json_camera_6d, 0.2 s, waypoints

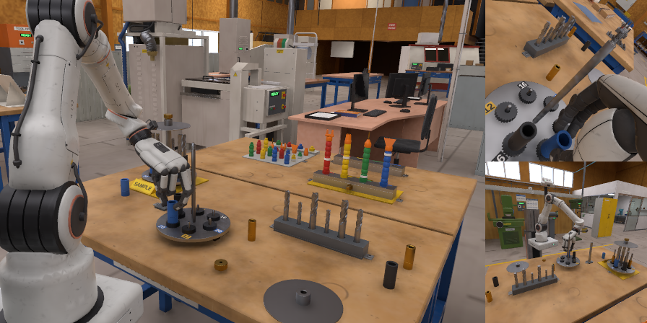R -205 117 1133, 0 96 26, 91 11 -39, 26, tips 22 41 177, 35 88 178, 9 89 178, -14 61 80, -31 59 72. Base. Camera 539, 3 -96 -28
{"arm": {"position": [-0.205, 0.117, 1.133], "rotation": [0.405, -0.242, 0.882, 0.914, 0.108, -0.390], "gripper": 0.026, "thumb": [0.022, 0.041, 0.177], "index": [0.035, 0.088, 0.178], "middle": [0.009, 0.089, 0.178], "ring": [-0.014, 0.061, 0.080], "little": [-0.031, 0.059, 0.072]}, "base": [0.000, 0.000, 0.000]}

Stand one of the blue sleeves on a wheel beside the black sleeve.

{"arm": {"position": [-0.199, 0.100, 1.124], "rotation": [0.404, -0.241, 0.883, 0.915, 0.108, -0.389], "gripper": 0.037, "thumb": [0.022, 0.034, 0.177], "index": [0.035, 0.097, 0.178], "middle": [0.009, 0.097, 0.178], "ring": [-0.014, 0.059, 0.083], "little": [-0.030, 0.057, 0.075]}, "base": [0.000, 0.000, 0.000]}
